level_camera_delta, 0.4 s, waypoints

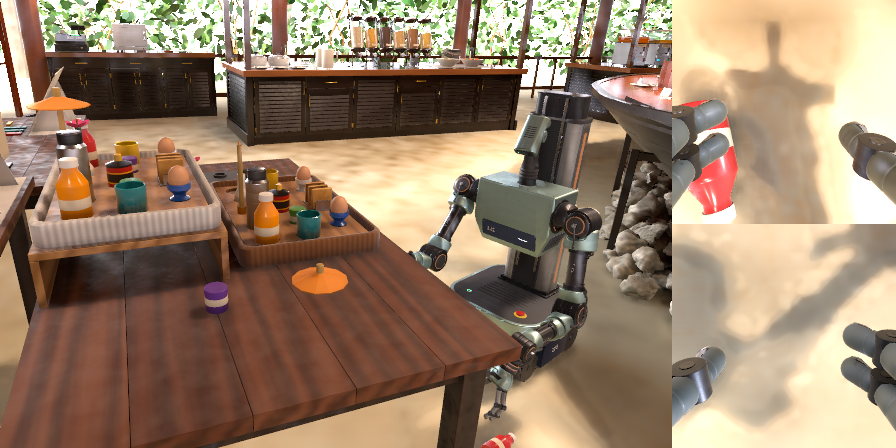R 177 1023 1661, -2 100 0, -99 -2 12, 72, tips 0 -45 145, 12 44 147, -12 44 147. L 506 1134 1286, -46 87 -18, -31 3 95, 69, tips 0 43 146, 12 -42 147, -12 -42 147. Base. Camera 1259, 1 37 93, 100 -3 0

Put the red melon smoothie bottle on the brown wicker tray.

R500500500500500500499t500500500i500500500m500500500 L555540439489468530501t500501500i500500500m500499500 B500500500
